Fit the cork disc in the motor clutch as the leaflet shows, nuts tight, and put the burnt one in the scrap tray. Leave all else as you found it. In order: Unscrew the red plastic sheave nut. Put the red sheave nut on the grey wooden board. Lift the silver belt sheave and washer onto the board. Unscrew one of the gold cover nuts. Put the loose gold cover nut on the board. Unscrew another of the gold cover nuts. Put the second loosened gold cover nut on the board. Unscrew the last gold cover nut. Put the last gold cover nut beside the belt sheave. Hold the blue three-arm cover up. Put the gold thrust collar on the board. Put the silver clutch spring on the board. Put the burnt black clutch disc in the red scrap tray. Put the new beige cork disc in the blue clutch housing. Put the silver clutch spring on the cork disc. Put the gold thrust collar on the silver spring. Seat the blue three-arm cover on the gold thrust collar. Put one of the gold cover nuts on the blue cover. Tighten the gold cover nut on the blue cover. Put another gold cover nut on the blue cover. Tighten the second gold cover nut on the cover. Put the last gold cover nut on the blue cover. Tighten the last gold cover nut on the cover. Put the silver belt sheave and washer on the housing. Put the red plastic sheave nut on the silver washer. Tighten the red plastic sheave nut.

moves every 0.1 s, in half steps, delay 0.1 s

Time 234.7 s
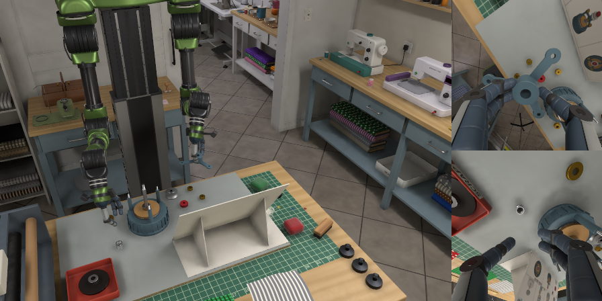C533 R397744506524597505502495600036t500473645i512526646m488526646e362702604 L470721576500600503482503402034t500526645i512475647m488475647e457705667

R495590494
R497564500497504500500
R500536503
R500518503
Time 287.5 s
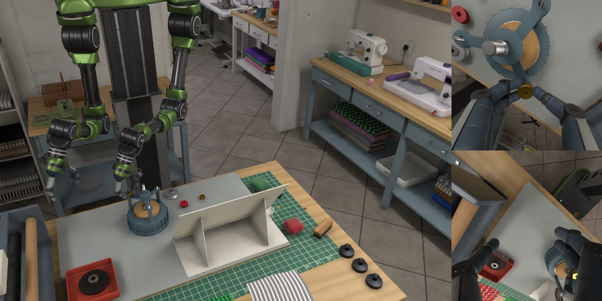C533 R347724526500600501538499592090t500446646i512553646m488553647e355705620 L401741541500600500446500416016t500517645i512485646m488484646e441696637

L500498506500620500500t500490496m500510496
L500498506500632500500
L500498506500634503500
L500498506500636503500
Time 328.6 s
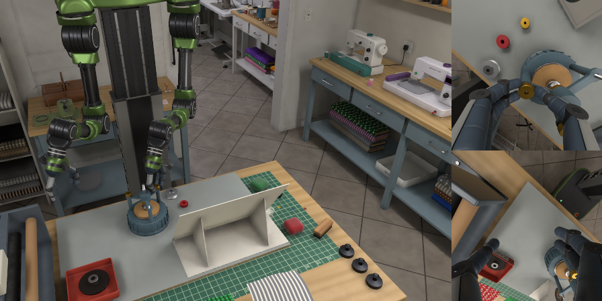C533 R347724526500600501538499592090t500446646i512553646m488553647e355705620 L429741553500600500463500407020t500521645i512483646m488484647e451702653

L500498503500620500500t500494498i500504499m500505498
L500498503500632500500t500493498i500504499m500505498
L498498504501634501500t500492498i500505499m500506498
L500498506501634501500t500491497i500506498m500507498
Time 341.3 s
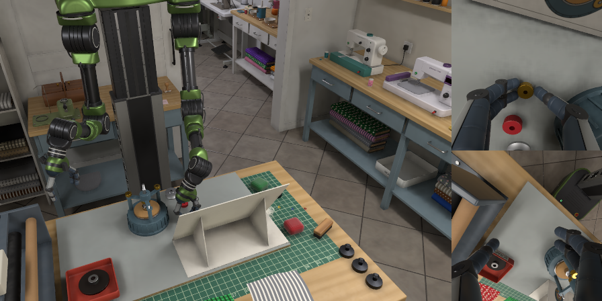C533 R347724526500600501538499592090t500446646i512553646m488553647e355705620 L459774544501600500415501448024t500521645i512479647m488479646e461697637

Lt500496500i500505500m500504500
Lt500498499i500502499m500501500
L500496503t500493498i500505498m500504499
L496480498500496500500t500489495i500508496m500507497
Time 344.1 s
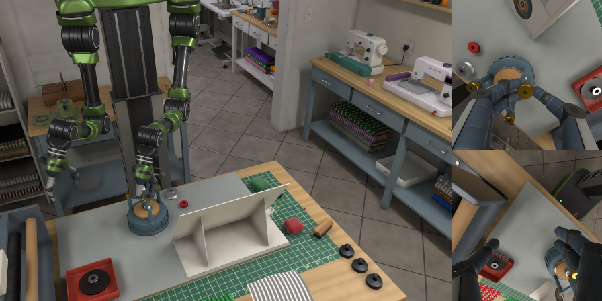C533 R347724526500600501538499592090t500446646i512553646m488553647e355705620 L425731524500600500465500406016t500517645i512484647m488484646e446690624

L501530501
L503528503
L503520503
L501512504
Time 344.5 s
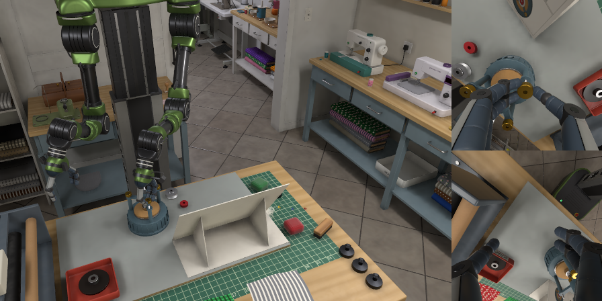C533 R347724526500600501538499592090t500446646i512553646m488553647e355705620 L425735523500600500465500406016t500517645i512484647m488484646e446690625

L500508503
L500508503
L500510503
L501508504
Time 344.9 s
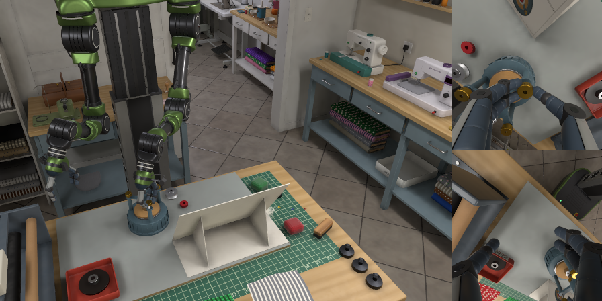C533 R347724526500600501538499592090t500446646i512553646m488553647e355705620 L425738523500600500465500406016t500517645i512484647m488484646e446690625

L501506504
hold
hold
hold
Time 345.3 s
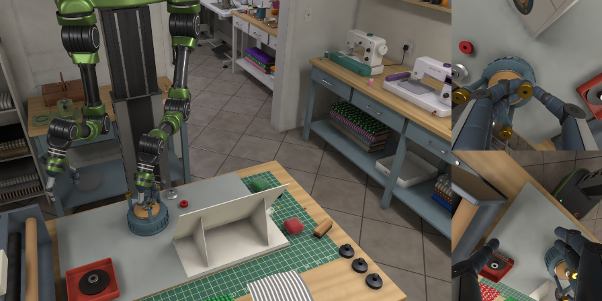C533 R347724526500600501538499592090t500446646i512553646m488553647e355705620 L425739523500600500465500406016t500517645i512484647m488484646e446690625

L501502501
L501506501500508500500
L503506503500546500500
L501502504500588500500
L501500504500618500500
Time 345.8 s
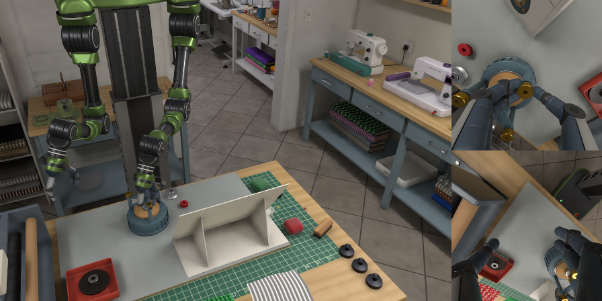C533 R347724526500600501538499592090t500446646i512553646m488553647e355705620 L425740523500600500457500410016t500517645i512484647m488484646e447690625

L501498504500630500500t500490496
L501498504500634503500t500489496i500508497m500506498
L501498504500636503500t500488496i500509497
L503498506501636501500
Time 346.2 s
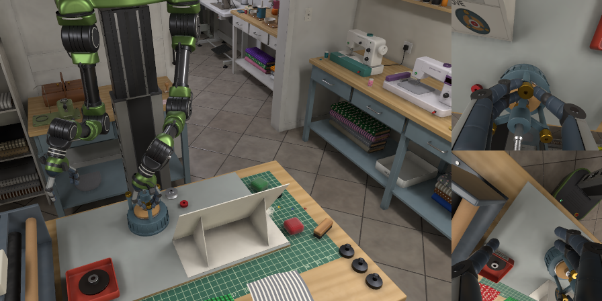C533 R347724526500600501538499592090t500446646i512553646m488553647e355705620 L425741524502600500407501464016t500517645i512484646m488485646e449684616

L503498506501626501500t500492497i500507497m500505498
L503496506503586503500t500497499i500502499m500502499
L501496504501534501500t500501500i500499500m500499500
L501498504500466500500t500502500i500498500m500498500
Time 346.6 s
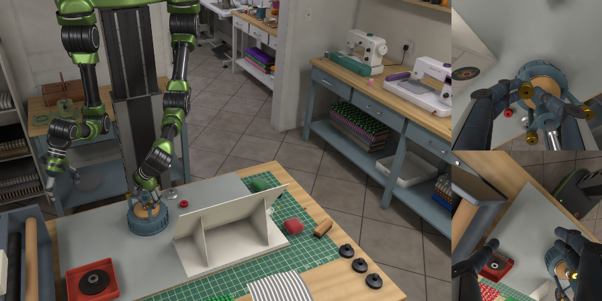C533 R347724526500600501538499592090t500446646i512553646m488553647e355705620 L425741524500600499407501537016t500518645i512484646m488484646e449672603

L503498503500412500500t500503500i500497500m500496500
L503498503500380500500t500504500i500495500m500496500
L500498503500370500500t500504500i500495500m500496500
L500498503499368501500t500503500i500496500m500497501
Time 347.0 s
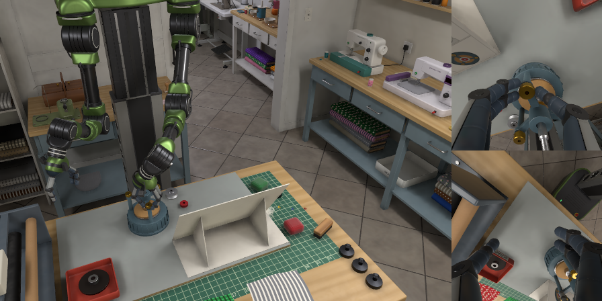C533 R347724526500600501538499592090t500446646i512553646m488553647e355705620 L425741524501600500400501498024t500522645i512481646m488481646e450679610

L499498501499368501500t500496500i500504500m500503501
L500498500497366500500
L500498500497374500500t500495500m500505500
L500496500496414501500t500499500i500501500m500502500
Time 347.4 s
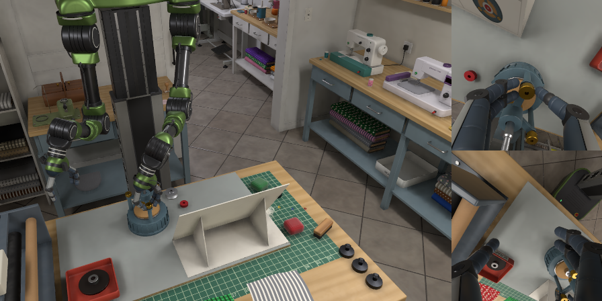C533 R347724526500600501538499592090t500446646i512553646m488553647e355705620 L425741524501600502434502425023t500521645i512481646m488481647e448688622

L501496501497464500500t500497499i500501499m500502499
L501498504499534499500t500493497i500504498m500505498
L501500504500588497500t500493497i500505498m500506498
L501500504500620500500t500496498i500503499m500503499
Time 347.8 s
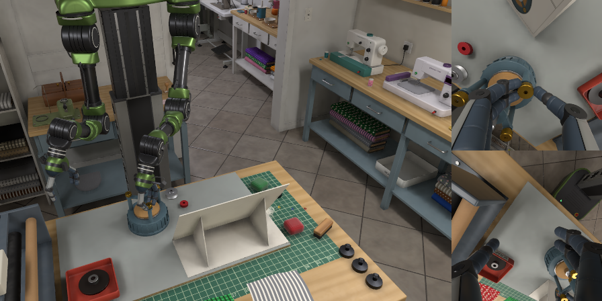C533 R347724526500600501538499592090t500446646i512553646m488553647e355705620 L425740523500600500459500409018t500518645i512483646m488483646e447690625

L500498506499632501500t500495498m500503499
L500498506500636503500t500493498i500503500m500504499
L500498506501638501500t500492497i500504499
L500498506501638501500t500491497i500505499m500505498
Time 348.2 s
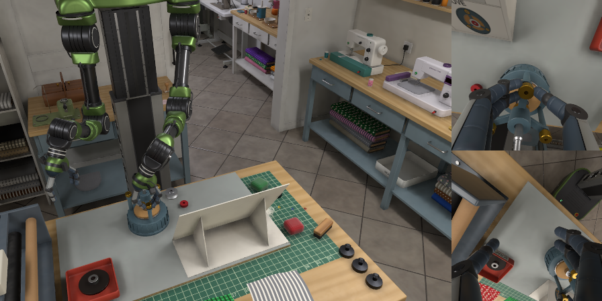C533 R347724526500600501538499592090t500446646i512553646m488553647e355705620 L425741524502600500407501463017t500518644i512484645m488484646e449685617

L501498507503628503500t500493498i500504499m500504499
L501496507503588503500t500498500i500501500m500501500
L503496506503536503500t500501500i500499500m500499500
L501498504501466501500t500502500i500497500m500498500
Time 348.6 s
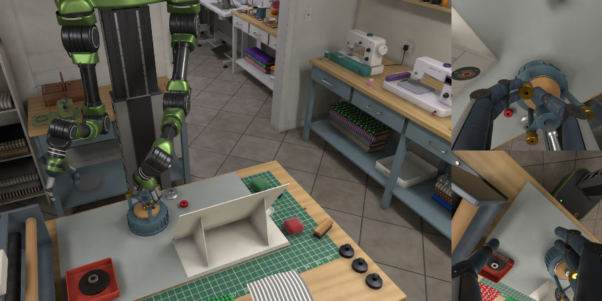C533 R347724526500600501538499592090t500446646i512553646m488553647e355705620 L425741524501600499407501536017t500518644i512485646m488484646e449672603

L501498504500412500500t500504500i500496500m500497500
L501498504500380500500m500497500
L501496504499370501500
L500498503499368501500i500498500m500497500
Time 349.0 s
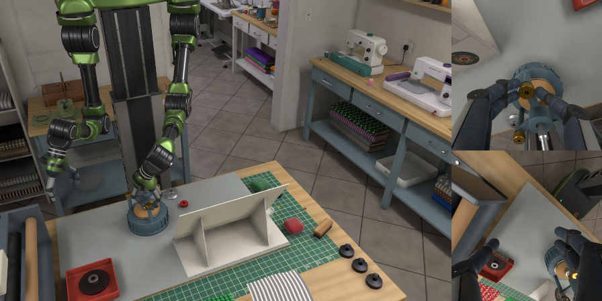C533 R347724526500600501538499592090t500446646i512553646m488553647e355705620 L425741524501600500400501498024t500522645i512481646m488481646e450679610

L499498501499368501500t500498501i500503501m500503501
L500498500497368500500t500497501
L501498499497374500500t500496500i500504500m500505500
L500498500496412501500t500495500i500504500m500504500
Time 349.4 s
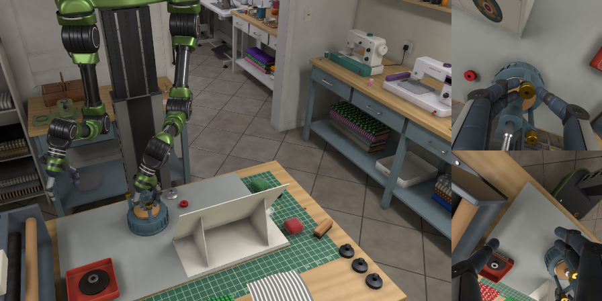C533 R347724526500600501538499592090t500446646i512553646m488553647e355705620 L425741524500600501434501425023t500521645i512482647m488482647e448689622

L500498500497464500500t500497499i500502499m500503499
L500498503499534499500t500494497i500505498m500506497
L501498504500588497500t500492496i500507497m500509496
L501498504500620500500
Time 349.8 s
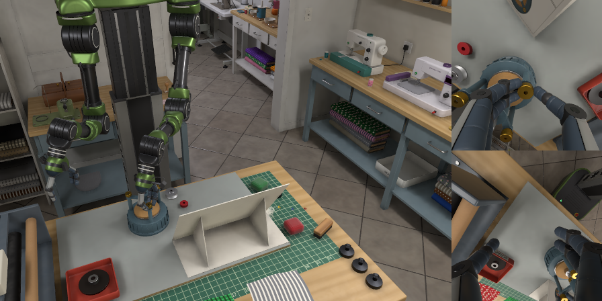C533 R347724526500600501538499592090t500446646i512553646m488553647e355705620 L425741523500600500459500409017t500518645i512484646m488484647e447690625

L498498504500632500500t500490497i500506498m500507498
L498496504500636503500t500489497i500507498m500508498
L500496506500638503500
L501496507503636503500
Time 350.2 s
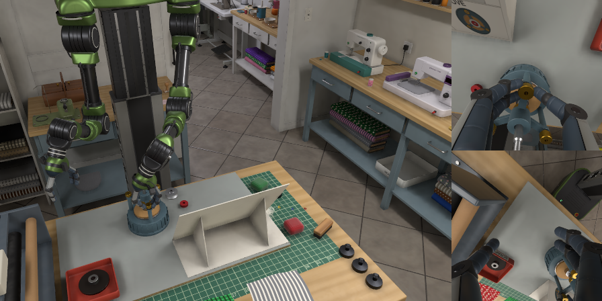C533 R347724526500600501538499592090t500446646i512553646m488553647e355705620 L425741523502600500407502464016t500518644i512486646m488485646e449684617

L501496507503628503500t500492497i500505498m500506498
L501496507503586503500t500497499i500502499m500502499
L501496507501532501500t500501500i500499500m500499500
L501496504500464500500t500502500i500498500m500498500
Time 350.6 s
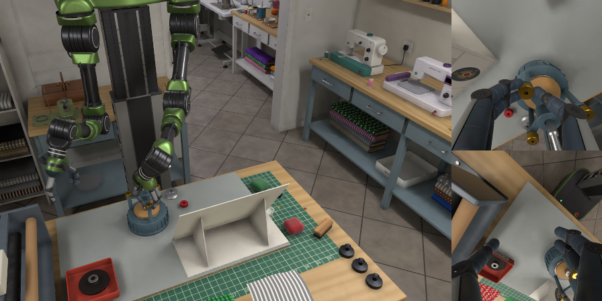C533 R347724526500600501538499592090t500446646i512553646m488553647e355705620 L425741524500600500407500537016t500518645i512485646m488485646e449671603

L501498504500412500500t500503500i500497500m500497500
L501498504500380500500t500504500i500496500m500496500
L501498501499370501500
L500498500499368501500
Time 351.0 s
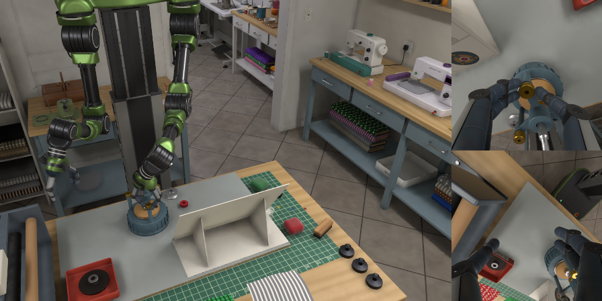C533 R347724526500600501538499592090t500446646i512553646m488553647e355705620 L425741524501600501400501498023t500522645i512482646m488481647e450679610

L500498500497366500500t500497501i500503501m500505500
L500498500497366500500m500505500
L500496500497374500500t500496500i500505500m500505500
L500496500496414501500t500497500
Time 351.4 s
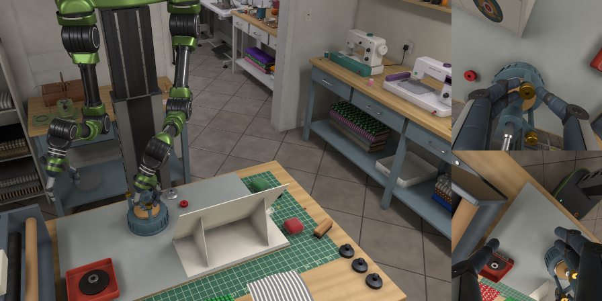C533 R347724526500600501538499592090t500446646i512553646m488553647e355705620 L425741524501600502434502425022t500521646i512482647m488483647e448688622

Lt500495499i500503499m500503499
Lt500492497i500506498m500507498
L501498501499498499500t500491496i500508497m500509497
Lm500509496
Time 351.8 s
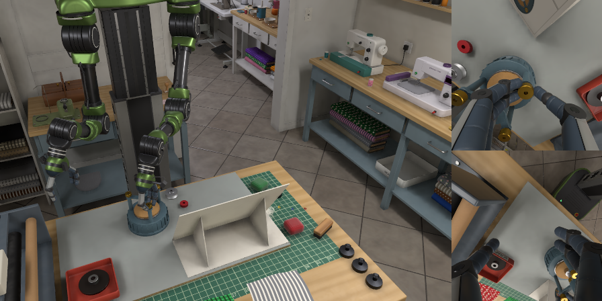C533 R347724526500600501538499592090t500446646i512553646m488553647e355705620 L425741523500600500466500406017t500518645i512485647m488483647e446690625

Lt500491497i500509497m500511496
L500498503500506500500
L500498503500546500500t500490497
L498498504500590500500
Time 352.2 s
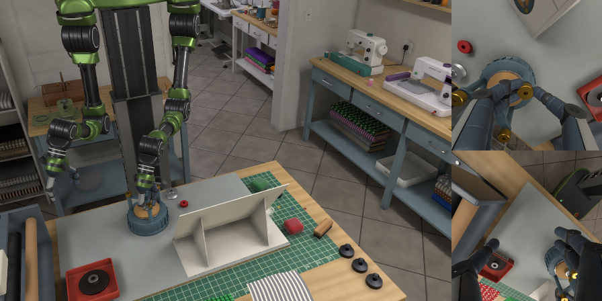C533 R347724526500600501538499592090t500446646i512553646m488553647e355705620 L425741523500600500466500406015t500517645i512486646m488484647e446690625

L498498504500620500500t500489496
L498498504500632500500
L500498506501634501500
L500498506500636503500
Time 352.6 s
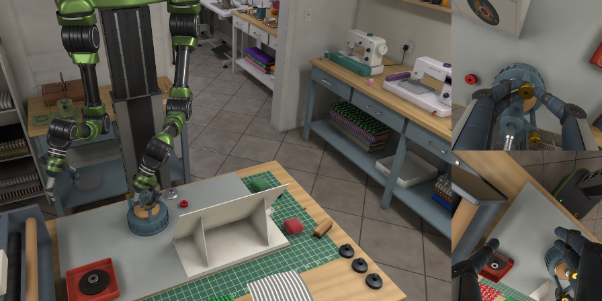C533 R347724526500600501538499592090t500446646i512553646m488553647e355705620 L425741523501600500416501445015t500518645i512486646m488485646e449687619

L500498506500636503500
L501496507501628501500t500492497i500506498m500507498
L501496507501586501500t500497499i500502499m500503499
L501496507501532501500t500501500i500499500m500499500
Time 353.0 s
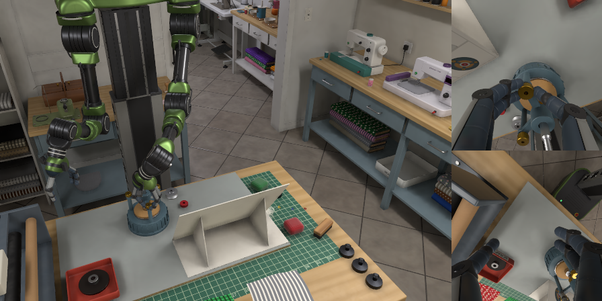C533 R347724526500600501538499592090t500446646i512553646m488553647e355705620 L425741524501600499403501525015t500518645i512486646m488485647e449674606

L501498504501464501500t500502500i500498500m500498500
L503498503500410500500t500503500i500497500m500497500
L503498503500380500500t500504500i500496500m500496500
L500496503499368501500t500506500i500494500m500495500
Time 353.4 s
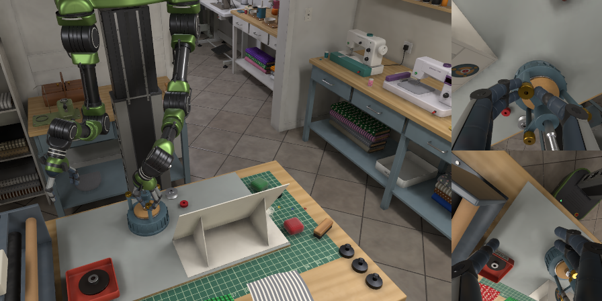C533 R347724526500600501538499592090t500446646i512553646m488553647e355705620 L425741524501600500402501518020t500520645i512483647m488482647e449675607

L500496500499366501500t500505500
L500498500497366500500t500496501i500505500m500506500
L500498500497368500500t500492500i500505500m500506500
L500498500497376500500t500495500i500505500m500506500
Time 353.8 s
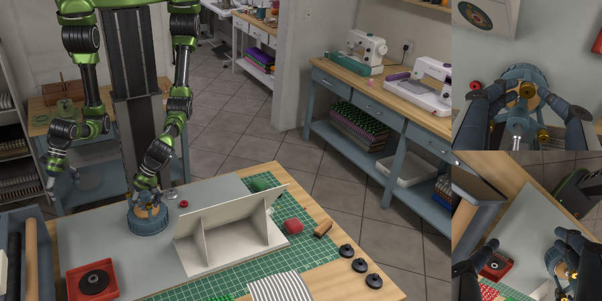C533 R347724526500600501538499592090t500446646i512553646m488553647e355705620 L425741524501600502420501440028t500525645i512479647m488479647e449687620

L500496500494414500500t500499500i500501500m500501500
L500496500496464498500t500496499i500502499m500503499
L500498503499532499500t500492497i500506498m500507497
L500498503500588500500t500492497
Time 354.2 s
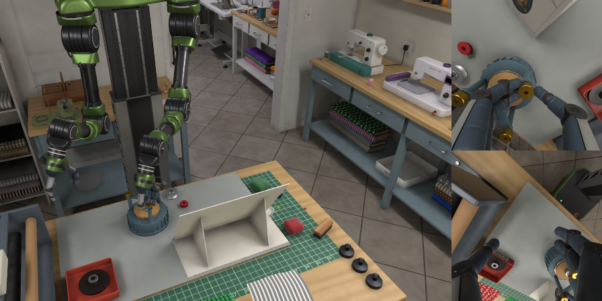C533 R347724526500600501538499592090t500446646i512553646m488553647e355705620 L425741523500600500464500407019t500520646i512483647m488483647e446690625

L500498503500620500500t500492497i500507498m500507498
L500498503499632501500t500491497i500507498m500507498
L501498504500636503500t500490496m500508497
L500496506500638503500t500489496i500508497m500509497
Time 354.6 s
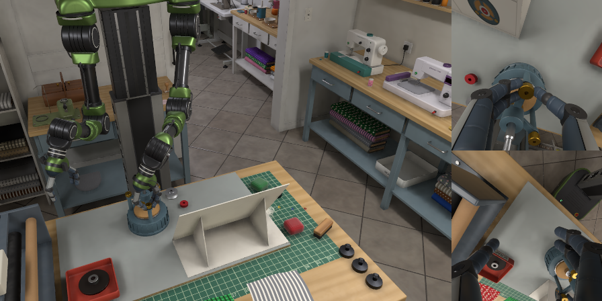C533 R347724526500600501538499592090t500446646i512553646m488553647e355705620 L425741524502600500417501445016t500518645i512485646m488485646e449687620

L500496506501636501500
L500496506501628501500t500492497i500505498m500506498
L501496507503588503500t500497499i500502499m500502499
L500496506503534503500t500501500i500499500m500499500
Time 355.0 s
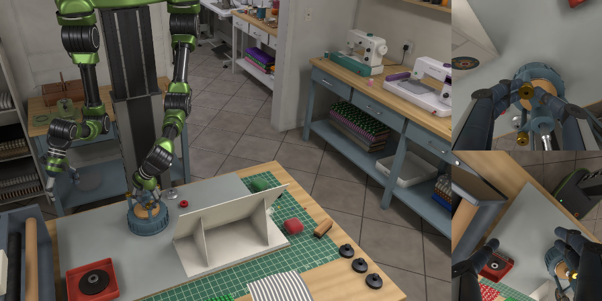C533 R347724526500600501538499592090t500446646i512553646m488553647e355705620 L425741524501600499403502524016t500518645i512486646m488485646e449674606

L501496504501464501500t500502500i500498500m500498500
L501498504500410500500t500503500i500497500m500497500
L501498504500380500500t500504500i500496500m500496500
L500498503499370501500
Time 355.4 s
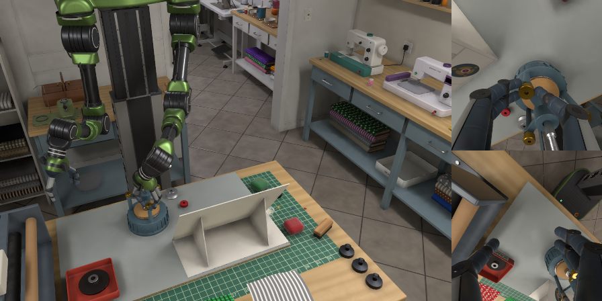C533 R347724526500600501538499592090t500446646i512553646m488553647e355705620 L425741524501600500402501518021t500521645i512483646m488483647e449676607

L501498501499368501500i500496500m500496500
L500498500499368501500t500497500i500504500m500504500
L500498500497368500500i500504500
L500496500497374500500
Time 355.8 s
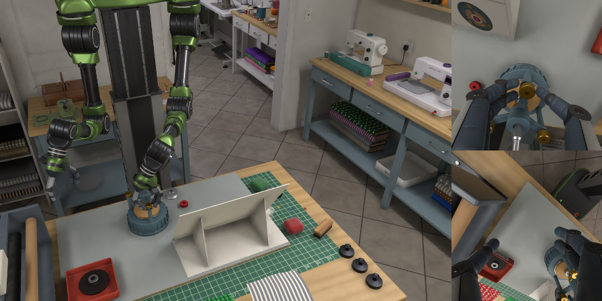C533 R347724526500600501538499592090t500446646i512553646m488553647e355705620 L425741524500600501420501441026t500523645i512480646m488480647e449687620

L500496500497412500500t500496501i500503500m500503500
L500496500497464500500t500499501m500501500
L500498503499534499500t500498499i500502499m500504499
L501500504499588499500t500495497i500505498m500507497
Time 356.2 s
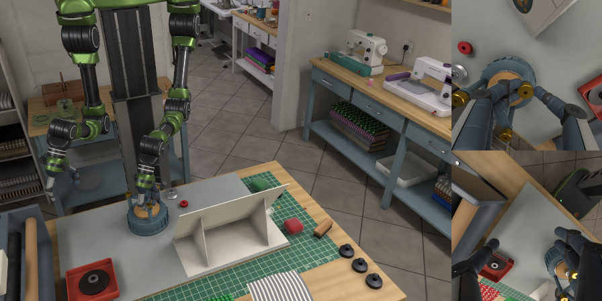C533 R347724526500600501538499592090t500446646i512553646m488553647e355705620 L425740523500600500465500406019t500519646i512484647m488483647e446690625

L501500504500620500500t500494497i500506498
L500498503499632501500t500493497m500505498
L498498504500636503500t500492497
L498496504500636503500t500491497i500505498m500506498
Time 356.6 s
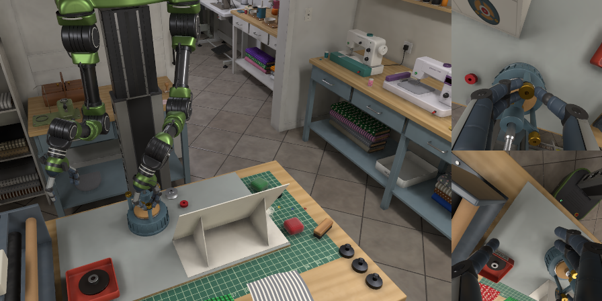C533 R347724526500600501538499592090t500446646i512553646m488553647e355705620 L425741524501600500417501445017t500519644i512486646m488485646e449687620

L500496506501636501500t500491497i500506498m500507498
L500496506501628501500t500493498i500504499m500505499
L500496506503588503500t500498500i500501500m500502500
L500496506503534503500t500501500i500499500m500499500
